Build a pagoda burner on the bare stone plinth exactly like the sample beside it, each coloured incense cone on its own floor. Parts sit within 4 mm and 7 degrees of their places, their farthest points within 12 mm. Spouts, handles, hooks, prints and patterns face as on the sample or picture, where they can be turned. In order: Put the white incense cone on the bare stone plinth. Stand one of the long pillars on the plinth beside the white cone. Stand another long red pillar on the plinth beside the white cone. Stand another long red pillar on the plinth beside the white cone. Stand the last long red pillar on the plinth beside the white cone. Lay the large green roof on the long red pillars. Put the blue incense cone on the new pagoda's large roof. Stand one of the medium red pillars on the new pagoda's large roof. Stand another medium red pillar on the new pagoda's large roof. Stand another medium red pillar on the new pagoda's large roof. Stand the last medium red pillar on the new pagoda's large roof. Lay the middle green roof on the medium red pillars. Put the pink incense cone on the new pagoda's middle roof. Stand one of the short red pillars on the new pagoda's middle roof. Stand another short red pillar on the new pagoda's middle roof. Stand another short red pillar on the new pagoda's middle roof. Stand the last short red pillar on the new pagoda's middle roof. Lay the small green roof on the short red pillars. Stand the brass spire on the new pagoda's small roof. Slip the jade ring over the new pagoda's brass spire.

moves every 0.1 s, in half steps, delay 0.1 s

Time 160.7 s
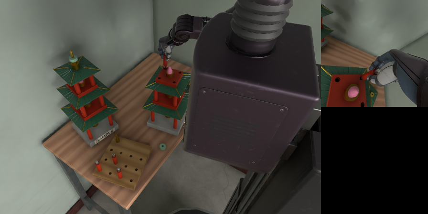C548 R504649452501600502448499585010t513528604i520550605m505551605r492535547l482536543e584604417

hold
R499504497
hold
hold
hold
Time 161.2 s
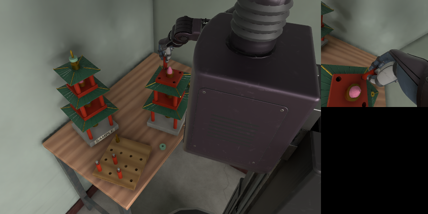C548 R504651451501600502448499585009t514528604i520550605m505551605r491536547l482536543e583604418

R499512497t502516494i498492497m499491496
R499522497t502520492i498490497m499489495
R499528497t502520492
R501528498i498490496
R501522498i498489496
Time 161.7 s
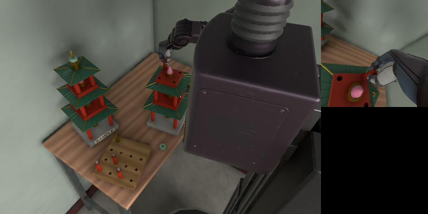C548 R504654451500600502448499585008t514529604i520550605m505550605r491536547l482536543e583605417

hold
hold
R498508499t501515495i499492498m500492497
R498502499t500505498i500497499m500497499
R498496499t500499500i500501500m500501500
R498488499t500497500i499503500m500503500
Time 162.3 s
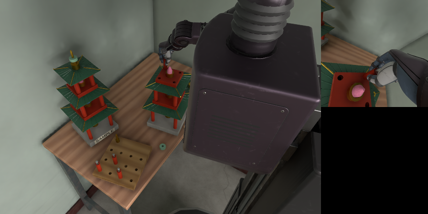C548 R504654451501600502448499585009t514528604i520550605m504550605r491536547l482536543e583606417

R499472497t500496500i500505500m500505500e504484508
R498456495t499486500i500515500m500514500r500499504l500499503e502478511
R485454488500496500500i500513500m500512500r500499503l501498504
R470466478500492500500t499491500m501508500r500498506l501497504
R455496467500488500500i500502500r500500503l500499503
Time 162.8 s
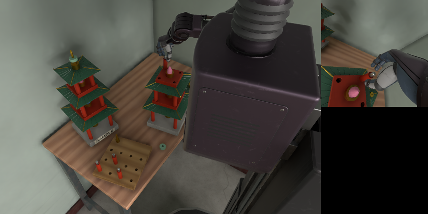C548 R503647450500600501446499584036t513515604i520564605m505564605r491535550l482534546e583602419

R445524457500484500500r500500503l500500503
R441546451498482499500r500500502
R441554447498480499500
R441562440498480499500r500500501
R443564433500478500500r500500501l500500501
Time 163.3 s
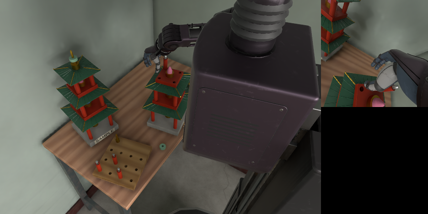C548 R490655440501600501435500576039t513513604i520565605m505565605r491534554l482533549e574604423

R447568423500476500500
R450570414500474500500
R455570407498476499500
R457570402497476501500
R455566401497476501500
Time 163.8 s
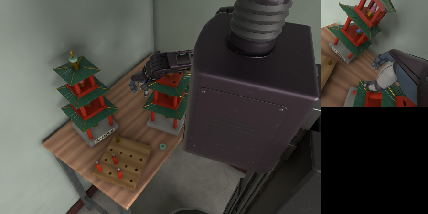C548 R478671420502600501421501562039t513513604i520565605m505565605r491534555l482533550e564620417

R453562400500476500500
R449560401500476500500
R445558404497478501500e449546452
R440556406497480501500e443542452
R438558407497480501500e437538450
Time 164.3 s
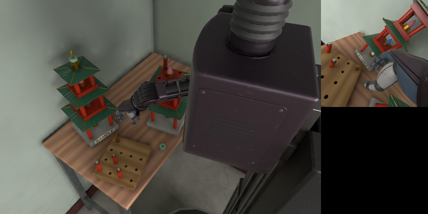C548 R466686396501600500411501545039t513513604i520565605m505565605r491534555l482533550e554634404

R439560414499480502500
R446562425499480502500
R458562445500482500500
R474556465500486500500
R489542483
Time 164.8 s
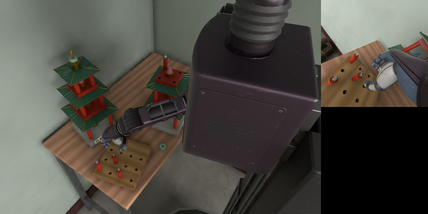C548 R454701379501600500405501531039t513513604i520565605m505565605r491534555l482533550e540641392

R498526493
R501512498
hold
hold
hold
R499516497t500512501i500488500m500489501
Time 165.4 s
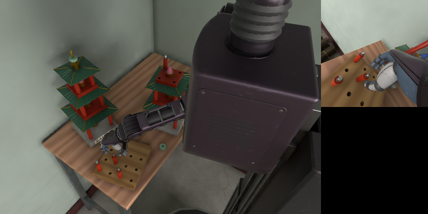C548 R453706378501600500404501529039t513513604i520565605m505565605r491534555l482533550e537642389

R501534498
R501546498t500512500i500488500m500488500
R501546498t500505499
R499538497t500503499i500498499m500498499
R499526497t500504499i500497499m500498499
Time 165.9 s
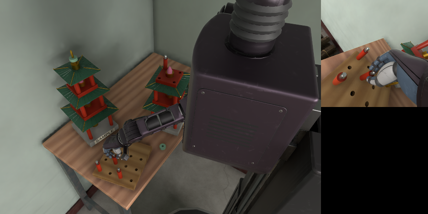C548 R453714378501600500404501529013t513525605i520552606m505552606r491534555l482533550e535643387

R499514497t500509497i499496498m500496498r500500498l501500498
Rt501511497i499495499m499494498
R500502500r500500498
R500500500r500500498l501500498
R500496500m500495498r500500498
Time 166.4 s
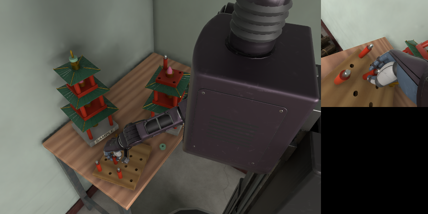C548 R453717377500600500404501529010t513528604i520550605m505551605r491534553l482533548e534644385

R500488500t500510497i499496498r500500498l500500498
R500470500i499495498r500500498l500500498
R502450505501504503500
R513432522501508504500r500500498l500500498e535490534
R526422541501514504500e547482547
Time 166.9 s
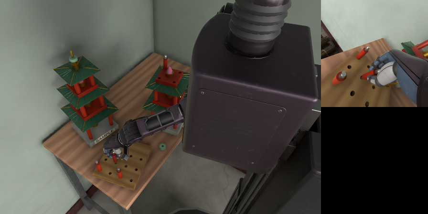C548 R453712378500600500404500529010t513528604i519549605m505551605r492534550l482533545e536643387

R537414558500514506500e558476557
R541412568498512510500r500501498l500501499
R544410573497510514500
R545412576496510516500
R545412576496510516500
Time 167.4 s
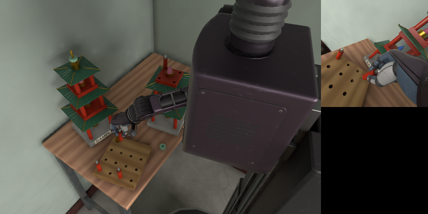C548 R461692392493600499408494539010t513528604i519549605m505551605r492535548l482534543e551637400

R546412578497510514500
R543412575495510513500
R543412575496512511500
R544412573495516507500
R543414571497520503500e540408553
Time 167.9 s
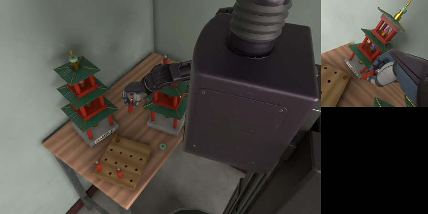C548 R472670412481598496413485548010t513528604i519549605m505551605r492535547l482534543e567621415

R541416568496524499500e534408548
R541418564498526495500t499509497r500501499l500501499
R541426557498528493500
R542432554499528491500
R547436551500530489500
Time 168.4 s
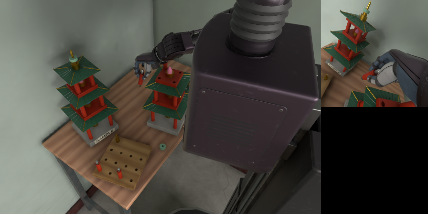C548 R482650428481598497424487564010t512527604i519549605m505551605r492536547l481535543e575600425

R554440551498532487500
R565446549501534485500
R581452546501536485500
R596470539501538485500
R604492529501538485500e558514444
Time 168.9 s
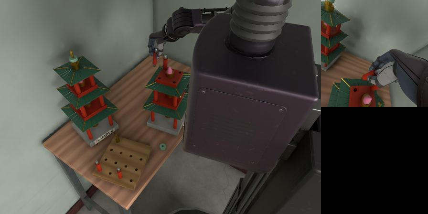C548 R497636440490599500442494581010t512527604i519549605m505551605r492536547l481535542e583595423

R598522518502534488500e551516442
R583548511502530490500e544520443
R552562504500522494500e526524458
R527562501499516496500e509522476
R506544500501508498500
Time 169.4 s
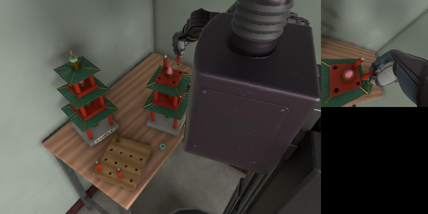C548 R518642445498600502465497593010t512527604i519549605m505551605r492536547l481535542e594599410

R501528498
R499512497
R499504497
hold
hold
